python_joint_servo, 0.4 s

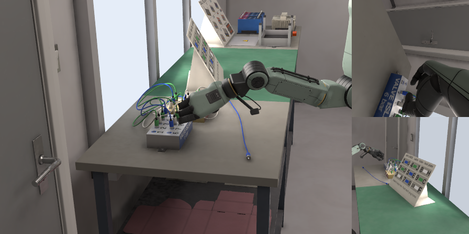R joints -25 -2 113 -20 -52 -47, 612 150 95, 67 -47 -57, 56 83 -2, 13, tips 22 34 129, 23 79 131, 8 53 89, -13 49 79. Torso joints 733. Base. Camera 274 1637 673, 23 -91 -35, -97 -23 -4
arm.servo_j([-0.443, -0.043, 1.979, -0.345, -0.905, -0.828])
arm.gripper.move(0.013)
arm.move_thumb(0.022, 0.034, 0.129)
arm.move_index(0.023, 0.079, 0.131)
arm.move_middle(0.008, 0.053, 0.089)
arm.move_ring(-0.013, 0.049, 0.079)
torso.move(0.733)
base.move(0.000, 0.000, 0.000)

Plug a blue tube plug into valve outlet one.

arm.servo_j([-0.358, -0.018, 2.060, -0.062, -1.246, -0.700])
arm.gripper.move(0.014)
arm.move_thumb(0.022, 0.033, 0.129)
arm.move_index(0.023, 0.080, 0.131)
